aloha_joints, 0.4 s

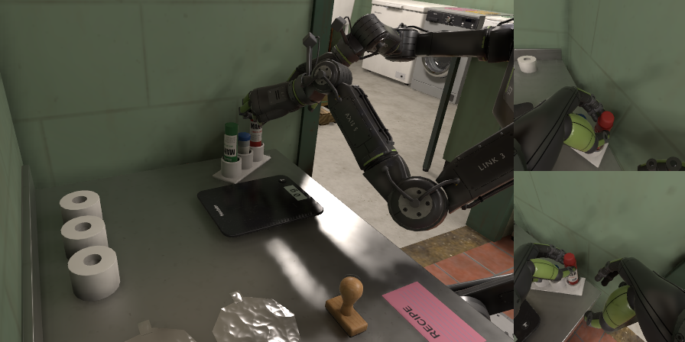R joints 78 25 -74 105 -137 86 -70, 547 -5 148, 16 45 -88, 90 -42 -5, 55, tips 16 12 124, 24 82 125, 6 81 125, -10 40 66, -21 39 59. L joints 43 13 -31 97 13 -74 85, 633 58 132, 40 -63 -67, -84 -54 1, 21, tips 15 -30 124, 24 -67 125, 7 -65 125, -11 -43 56, -22 -42 51. Torso joints 312. Camera 365 937 457, 25 -85 -47, -95 -31 5
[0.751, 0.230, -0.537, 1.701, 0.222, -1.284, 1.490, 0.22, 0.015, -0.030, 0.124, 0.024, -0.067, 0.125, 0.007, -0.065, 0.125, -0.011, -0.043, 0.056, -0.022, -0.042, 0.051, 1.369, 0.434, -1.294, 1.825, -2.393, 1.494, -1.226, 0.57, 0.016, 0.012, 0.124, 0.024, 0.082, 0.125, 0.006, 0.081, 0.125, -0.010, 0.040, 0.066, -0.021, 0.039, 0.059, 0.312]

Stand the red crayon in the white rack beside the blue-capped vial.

[0.732, 0.231, -0.539, 1.694, 0.213, -1.259, 1.491, 0.06, 0.018, -0.050, 0.118, 0.022, -0.054, 0.121, 0.006, -0.057, 0.121, -0.011, -0.043, 0.055, -0.021, -0.041, 0.051, 1.369, 0.434, -1.294, 1.825, -2.393, 1.494, -1.226, 0.57, 0.016, 0.012, 0.124, 0.024, 0.082, 0.125, 0.006, 0.081, 0.125, -0.010, 0.040, 0.066, -0.021, 0.039, 0.060, 0.312]
